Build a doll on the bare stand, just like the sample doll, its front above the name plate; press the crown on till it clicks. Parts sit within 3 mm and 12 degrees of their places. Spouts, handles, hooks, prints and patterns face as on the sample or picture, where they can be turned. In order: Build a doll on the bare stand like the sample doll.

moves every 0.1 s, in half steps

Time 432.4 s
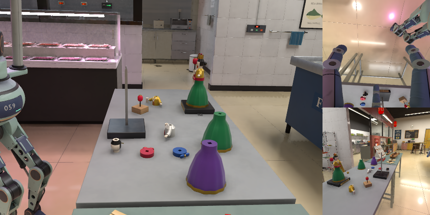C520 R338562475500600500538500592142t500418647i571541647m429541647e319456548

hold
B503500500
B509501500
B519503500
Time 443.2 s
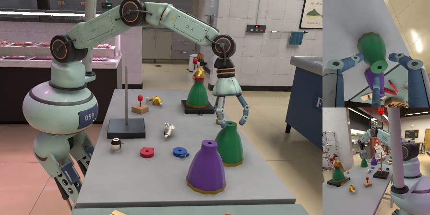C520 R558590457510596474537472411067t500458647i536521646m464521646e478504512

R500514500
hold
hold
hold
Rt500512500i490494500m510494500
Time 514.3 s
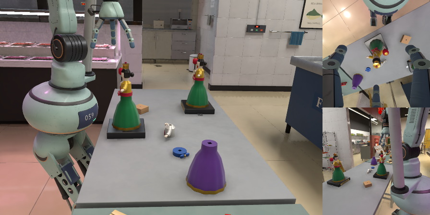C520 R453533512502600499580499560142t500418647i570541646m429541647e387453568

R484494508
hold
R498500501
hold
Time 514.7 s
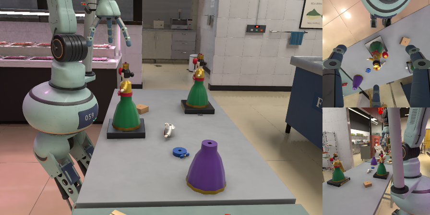C520 R451532513502600499580499560142t500418647i570541646m429541647e385453570

hold
hold
hold
hold
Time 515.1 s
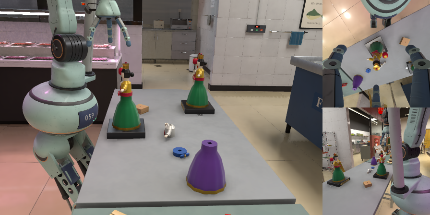C520 R451532513502600499580499560142t500418647i570541646m429541647e385453570

hold
hold
hold
hold
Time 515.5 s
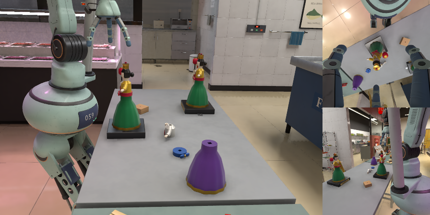C520 R451532513502600499580499560142t500418647i570541646m429541647e385453570

done
